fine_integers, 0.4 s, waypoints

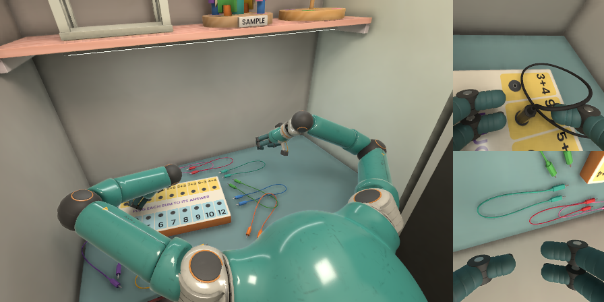R 573 -180 192, 66 20 -72, -1 97 26, 22, tips 0 -20 129, 12 19 131, -12 19 131. L 621 366 82, 51 62 -60, 86 -41 30, 40, tips 0 29 129, 12 -28 131, -12 -28 131. Base. Camera -167 269 716, 79 -30 -54, -37 -93 -4
57258,-17972,19165,1065,24030,3255,2234,0,-2048,12943,1151,1895,13064,-1151,1895,13064,62137,36649,8227,-21149,-15590,-12780,4002,0,2913,12931,1151,-2831,13069,-1152,-2769,13062,0,0,0

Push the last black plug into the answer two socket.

57261,-17958,19191,1066,24025,3255,2220,0,-1972,12880,1152,1924,13078,-1151,1924,13078,62058,36768,8135,-21152,-15599,-12736,3973,0,2903,12922,1151,-2815,13064,-1151,-2777,13041,3,0,0
